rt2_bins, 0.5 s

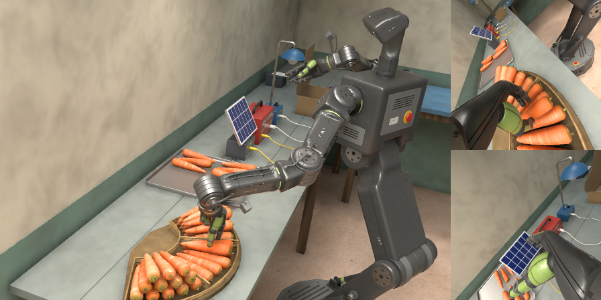R 415 10 389, 30 82 -49, 86 -45 -24, 96, tips 15 -12 123, 21 106 124, 4 106 125, -13 107 122, -28 104 102. L 27 705 88, 0 10 -100, -56 82 8, 32, tips 13 -24 124, 24 -72 126, 6 -69 125, -10 -43 56, -22 -42 50. Base. Camera -882 1528 915, 67 -62 -41, -64 -76 9

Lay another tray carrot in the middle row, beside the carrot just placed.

0 128 128 128 128 128 128 0 128 128 128 128 128 128 128 128 128 128 128 128 128 128 128 198 118 159 125 105 124 165 129 130 128 128 128 128 128 126 128 128 129 134 128 129 132 128 128 128
